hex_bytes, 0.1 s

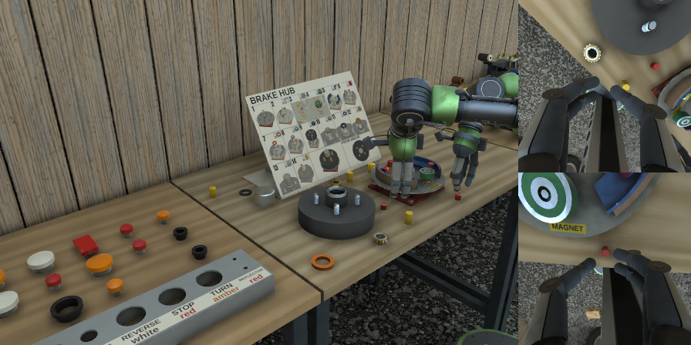R 506 566 1089, 0 100 0, 68 0 73, 25, tips 0 -21 146, 12 20 147, -12 21 147. L 293 495 930, 0 100 0, 19 0 98, 15, tips 0 17 146, 12 -16 146, -12 -16 146. Base. Camera 618, -2 43 90, 100 5 0

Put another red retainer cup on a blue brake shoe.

800800800800800800CE2800800800800800800800800800800800800800800800E07800800800800800800800800800800800800
